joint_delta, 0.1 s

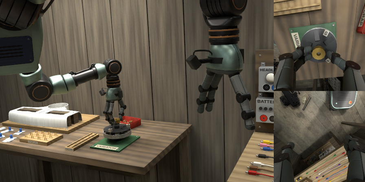R joints -30 130 108 -61 50 108, 447 -431 1121, 0 0 -100, 0 100 0, 126, tips 0 -75 146, 12 74 147, -12 74 147. L joints 10 22 93 22 -103 -150, 466 363 906, 0 0 -100, 88 48 0, 37, tips 0 27 146, 12 -27 147, -12 -26 147. Torso joints 836. Base. Camera 28 -981 1323, 37 91 -21, 92 -39 -7

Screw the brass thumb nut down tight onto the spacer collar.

L499502501502500766504t500502500i500498500m500498500 B500500500
